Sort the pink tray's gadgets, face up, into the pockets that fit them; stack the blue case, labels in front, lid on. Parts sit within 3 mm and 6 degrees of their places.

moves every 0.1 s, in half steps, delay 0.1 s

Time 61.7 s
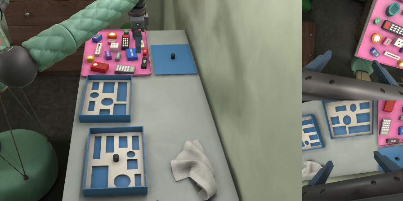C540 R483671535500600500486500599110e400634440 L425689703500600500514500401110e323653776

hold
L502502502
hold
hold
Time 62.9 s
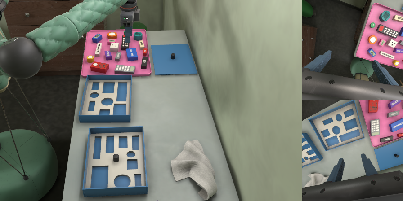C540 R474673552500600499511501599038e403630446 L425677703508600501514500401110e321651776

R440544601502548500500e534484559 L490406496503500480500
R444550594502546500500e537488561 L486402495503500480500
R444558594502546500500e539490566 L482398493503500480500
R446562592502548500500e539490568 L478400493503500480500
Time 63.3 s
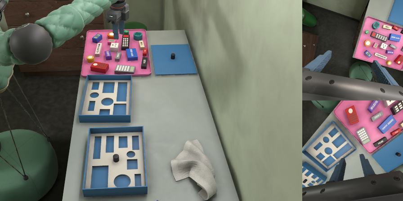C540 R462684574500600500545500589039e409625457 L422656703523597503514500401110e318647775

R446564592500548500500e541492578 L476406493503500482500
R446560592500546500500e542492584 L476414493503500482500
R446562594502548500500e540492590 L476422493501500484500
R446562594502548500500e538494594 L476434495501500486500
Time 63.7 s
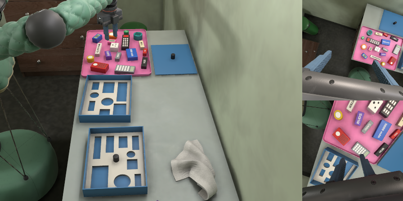C540 R450698596500600499574501567039e416621473 L418637702536593505514500401110e315642775

R446562592502546500500e536496601 L480448495502500490500
R446562590502546500500e534498605 L486464495502500494500
R448560590502546498500e531500609 L490478494502500496500
R450560586502546498500e527504611 L494488494
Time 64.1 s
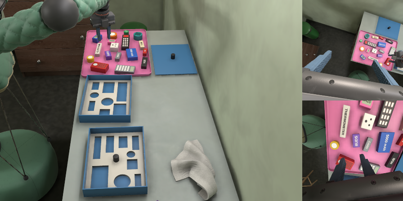C540 R438713617500600500593500537039e423618494 L414627702542590506514500401110e312639774

R453558578502542500500e522508605
R461554564502534500500 L498496496
R470548547500528500500
R483534527500520500500
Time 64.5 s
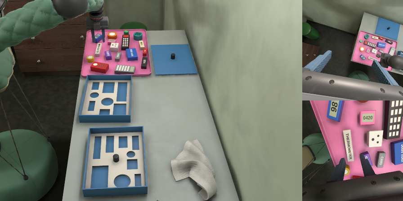C540 R429726633500600500600500509039e427618516 L414627702543590506514500401110e312639774

R491524512502514500500
R496512502
hold
hold
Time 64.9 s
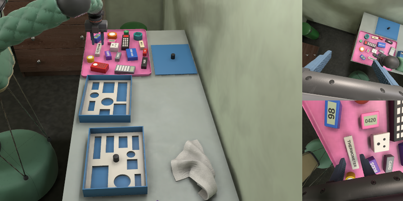C540 R428731636500600500600500500039e428620522 L414627702543590506514500401110e312639774

hold
hold
R498496498
L496494494
R498494496
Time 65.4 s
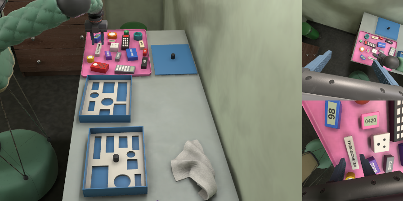C540 R428731636500600500600500500039e428620522 L414627702543590506514500401110e312639774

hold
hold
R498498498 L498496498
R498500498
R498510498500502500500
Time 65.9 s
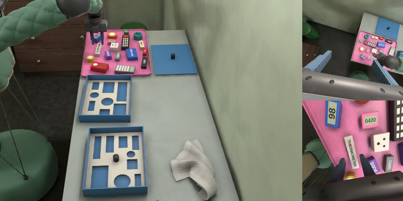C540 R428730636500600500600500500039e428620522 L413626702543590506514500401110e312639774

R498520500
R498526500500502500500
R498528500e509518520
R498522498
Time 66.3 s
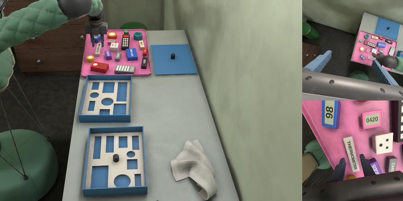C540 R428735636500600500600500499039e429622523 L413626702543590506514500401110e312639774

R498512498
hold
hold
R498498498500500500461
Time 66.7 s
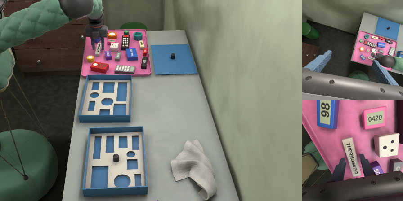C540 R427739636500600500600500499039e430623525 L413626702543590506514500401110e312639774

R498498498
hold
hold
hold
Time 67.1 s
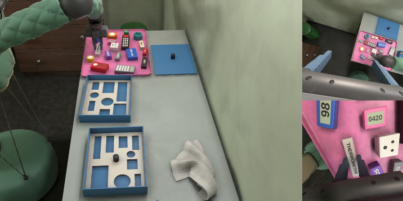C540 R427739636500600500600500499023e430623525 L413626702543590506514500401110e312639774

hold
R498484498
R498470498
R498456498
R498448494
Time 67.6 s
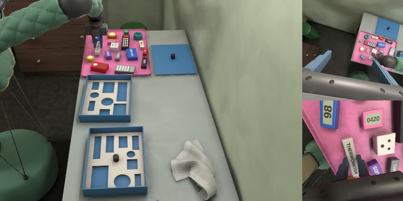C540 R428735636500600500600500499023e429622524 L414626702543590506514500401110e312639774

R501448474
R504456450e490486450
R509468420e487490426
R512480397500498500500e486500407
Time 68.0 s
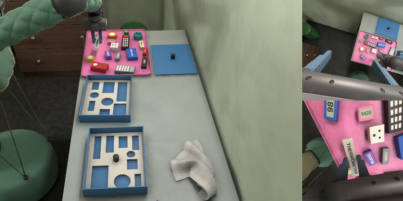C540 R428725629500600500600500499023e426617516 L413626702543590506514500401110e312639774

R511490383e484508395
R511494377500498500500e477512391
R513498373e471514387
R513498375498498500500
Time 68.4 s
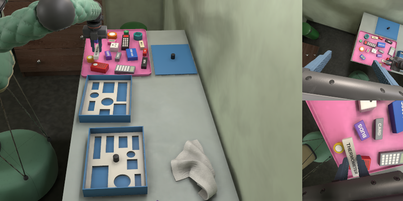C540 R431723603500600501600500500023e420616491 L414626701543590506514500401110e312639774

R513496377
R515498375e457530388
R513498375500498500500e450528394
R515496373e443532392
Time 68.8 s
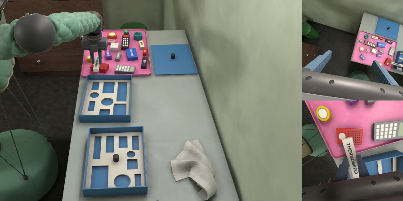C540 R435723576500600500600500501023e411621464 L413626702543590506514500401110e312639774

R513498377498498500500e442536400
R513498373e436542401
R513498375e432546405
R515498373500498500500e426548409
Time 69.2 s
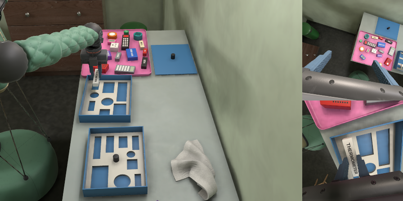C540 R438723549500600500600500502023e396629439 L413626702543590506514500401110e312639774

R513498373e424552417
R513496377498498500500e427554425
R515498377e429560431
R515498381498498500500e433582435
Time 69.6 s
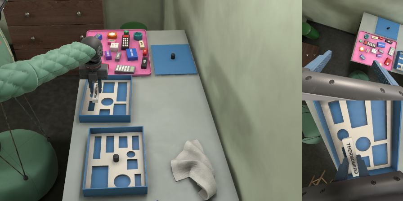C540 R441723521500600501600500504023e377641418 L413626701543590506514500401110e312639774

R515498381e435606439
R513498379e434606447
R515498373e432584457
R515496375498498498500e437556469
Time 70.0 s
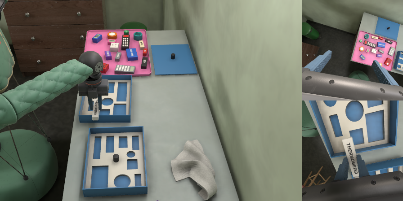C540 R444723495500600501600500505023e360662404 L414626701543590506514500401110e312639774

R513496385e447538478
R511498391498498500500e453534482
R510500407e465526487
R509502428e478516493
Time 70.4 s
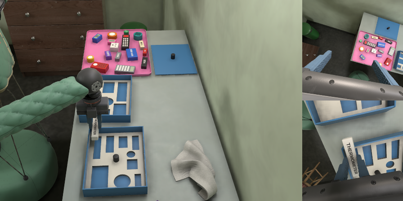C540 R447724470500600501600500506023e345674397 L413626701543590506514500401110e312639774

R506504450
R503506468
R501502486500498498500
hold
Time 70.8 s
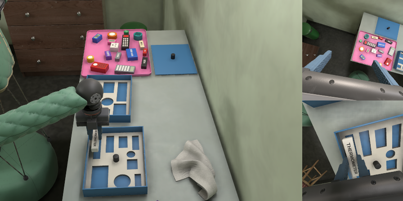C540 R448726459500600500600500507023e340678396 L414626701543590506514500401110e312639774

hold
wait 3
R498496504
hold
hold
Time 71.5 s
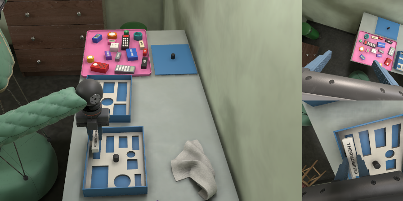C540 R449726460500600500600500507023e339678396 L414626701543590506514500401110e312639774

hold
R496506502
R496518504500502500500
R498526504
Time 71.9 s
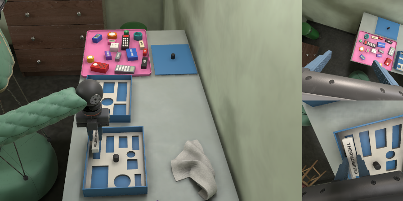C540 R448727460500600500600500507023e339678396 L414626701543590506514500401110e312639774

R500526502
R498524502
R496518502
R498512502
